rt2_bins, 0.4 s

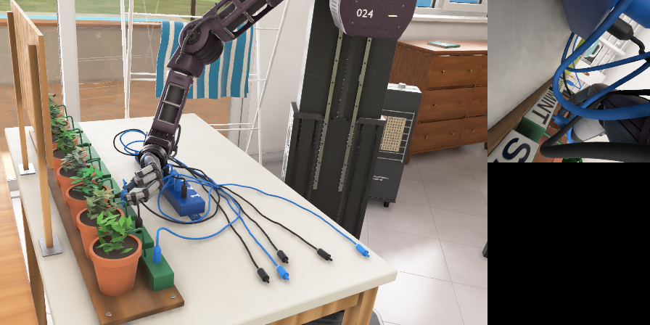R 358 -505 67, 76 -62 -20, 64 77 6, 7, tips 12 29 104, 24 48 105, 7 50 105, -8 34 54, -18 33 48. Base. Camera 1209 -298 536, -92 3 -40, -1 100 9

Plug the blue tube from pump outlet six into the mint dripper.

0 128 128 127 128 128 128 255 127 123 133 128 131 131 128 130 130 128 128 126 128 128 126 128 128 128
